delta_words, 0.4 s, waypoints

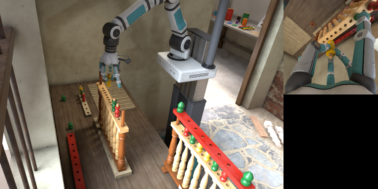R -133 578 1090, -5 100 -3, -94 -6 -35, 15, tips 0 -15 145, 96 -31 142, 9 13 146, -9 13 146, -95 -31 143. Base. Camera 1004, 4 52 85, 100 -7 0

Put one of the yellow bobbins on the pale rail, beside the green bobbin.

R right 23 down 37 near 75 tipaway 1 ccw 2 tipright 1 close 15t500520487i500500500m488485488r512484488l495498496 B500500500
